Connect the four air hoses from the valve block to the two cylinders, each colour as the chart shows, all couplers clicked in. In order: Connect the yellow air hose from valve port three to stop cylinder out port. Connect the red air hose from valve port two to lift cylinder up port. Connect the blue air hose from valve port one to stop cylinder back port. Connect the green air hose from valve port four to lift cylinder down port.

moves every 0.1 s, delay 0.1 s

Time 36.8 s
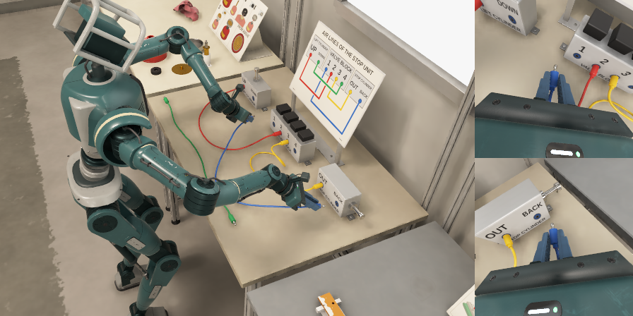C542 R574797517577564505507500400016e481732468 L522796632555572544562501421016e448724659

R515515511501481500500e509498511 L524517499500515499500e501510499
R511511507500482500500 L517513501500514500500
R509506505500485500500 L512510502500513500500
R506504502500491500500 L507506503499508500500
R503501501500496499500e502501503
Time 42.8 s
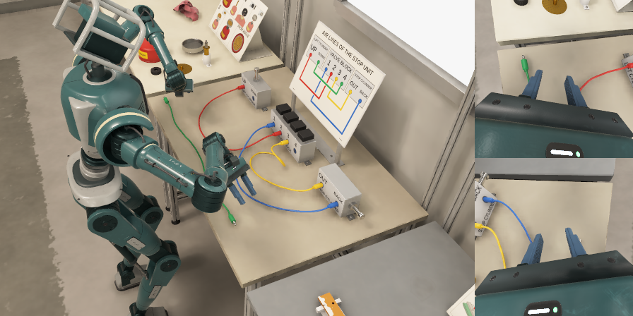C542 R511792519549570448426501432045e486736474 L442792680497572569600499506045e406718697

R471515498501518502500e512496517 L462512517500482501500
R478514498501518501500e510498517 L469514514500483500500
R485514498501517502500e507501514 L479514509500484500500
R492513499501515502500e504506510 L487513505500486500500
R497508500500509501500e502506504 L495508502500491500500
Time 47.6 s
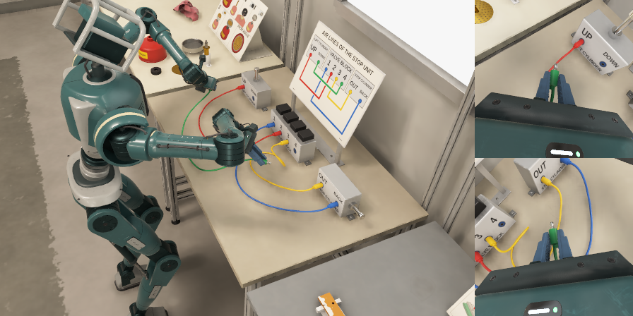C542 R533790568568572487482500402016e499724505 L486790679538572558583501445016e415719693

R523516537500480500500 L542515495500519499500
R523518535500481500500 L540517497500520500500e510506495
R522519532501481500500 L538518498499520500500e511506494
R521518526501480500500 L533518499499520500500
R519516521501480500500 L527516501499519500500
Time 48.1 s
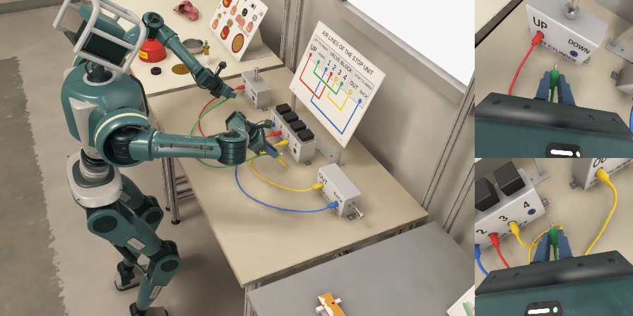C542 R546799585568572512517499402016e500728511 L507798677556572541559501419016e421723690

R515514514501482500500 L519514502499518499500
R511511508501485500500e500501497 L513510503500516499500
R506507503501490500500e500499498 L507506503500510500500
R503503502e500499499 L503503502
Re500500501
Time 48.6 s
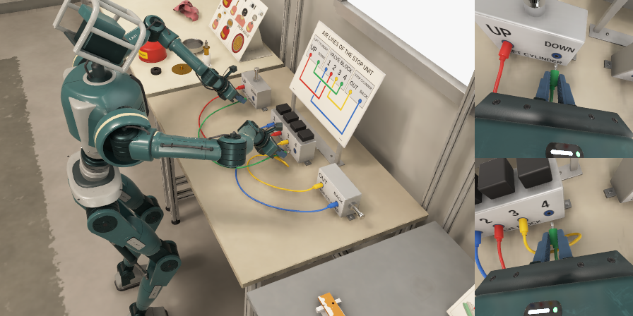C542 R551803590564572527539500408016e500729510 L514803678564572528539500408016e420725691

L500501500500500500500
hold
hold
R504501502499499500500 L502501502
R508502505 L505501504
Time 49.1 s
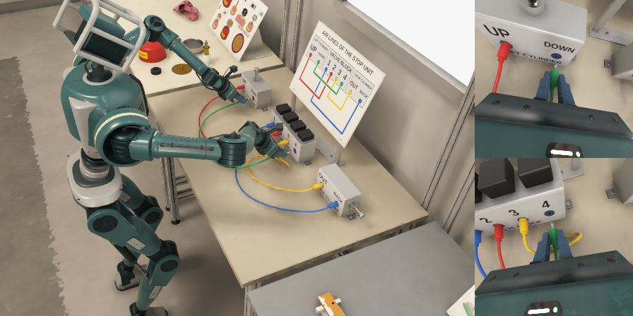C542 R551804590564572527539500408016e500729511 L514803678564572528539500408016e420725690

R510503506 L508502505500501500500
R511502506501500500500 L509501505
R510501505 L508500504
R508500504 L507500504
R507500503 L507500503
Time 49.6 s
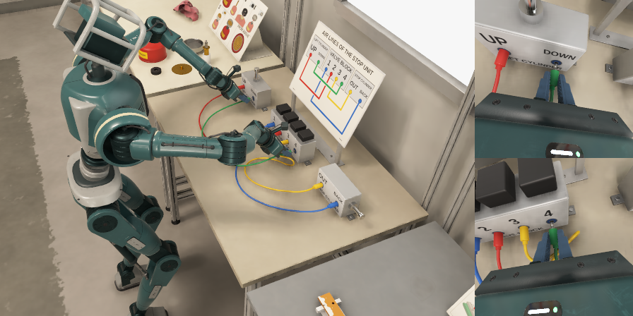C542 R557804593564572528540500408016e500731514 L518803680564572527539500408016e422726689

R508500503 L508500504e507496495
R510500505 L510499505e507497495
R513500506 L512499506
R512500505 L512499505
R513501506 L513499506
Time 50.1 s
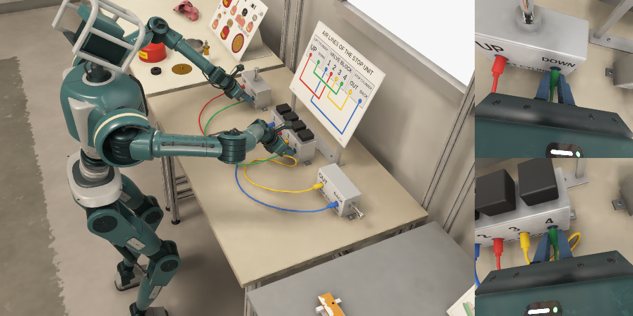C542 R559804593563573527540500408016e500731517 L521804681563573527539500408016e425726687

R513501506
R508500504
R506500502 L505499502
R502500501 L501499501
R500500500 L499499500
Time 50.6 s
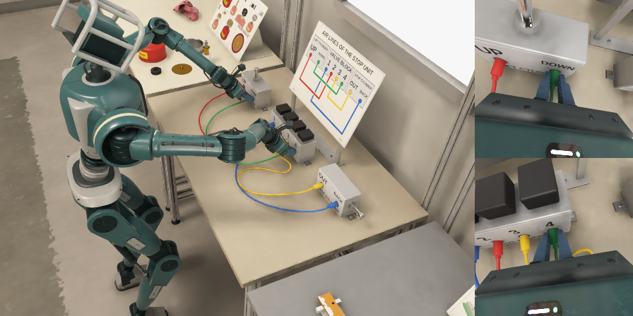C542 R560804594563573527540500408016e500731516 L522804682564572527539500408016e425726687

R498500499 L497499499
hold
hold
R500500500500500500516 L499499500500500500516
hold
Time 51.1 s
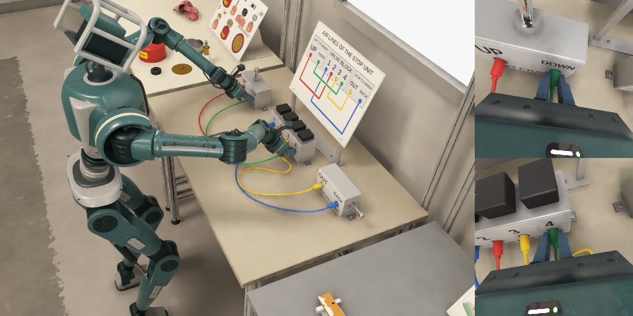C542 R560804594564572528540500408016e500731516 L522804682564572527539500408016e425726688

R500500500
R500500500 L499499500
R497497498 L497497499
R493492496500500500504 L493492497500500500504
R486482493 L486482493
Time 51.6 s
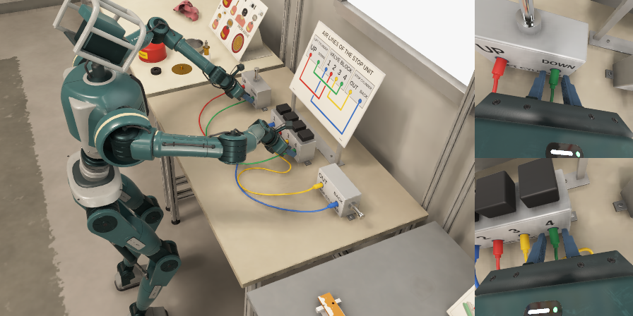C542 R559804593564572528540500408035e500730514 L520803681564572527539500408035e423725689

R478473491500500500508e498480482 L479473490500500500508e483480509
R473465488e497475478 L473467488e478477510
R470463486499500500508 L469464487500500500508e473478511
R469463485 L468463486e472480510
R469464486499500500508 L469464486500500500508e474481507
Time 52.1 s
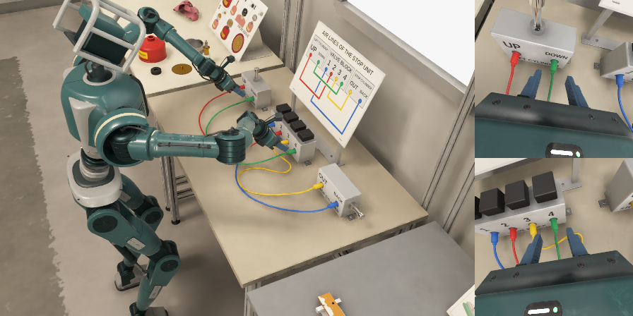C542 R546788588564572528540500408052e498719503 L507787676565571527538500408052e411714694

R473469488 L473469488
R477476490 L478476490
R486485494 L486485494
R493492497 L493492497
R498497499
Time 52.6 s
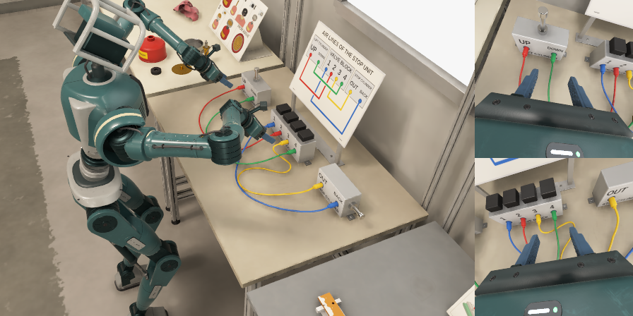C542 R534775583564572527540499408060e495713496 L496774671565571527538500408060e402710696

hold
L500500500
hold
hold
hold
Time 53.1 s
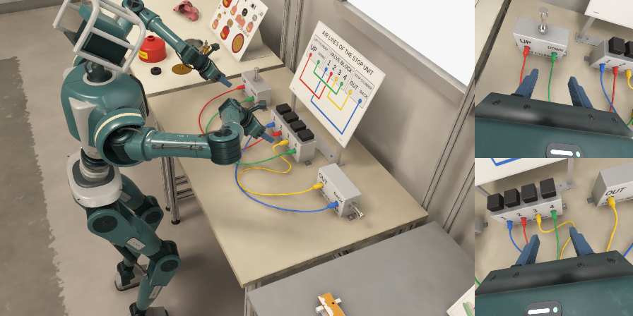C542 R534774583564572527540499408060e495713496 L495773671565571527538500408060e402709696

hold
hold
hold
hold
hold
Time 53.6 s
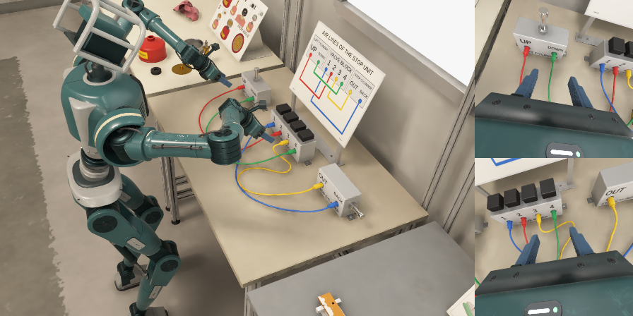C542 R534774583564572527540499408060e495713496 L495773671565571527538500408060e402709696

done
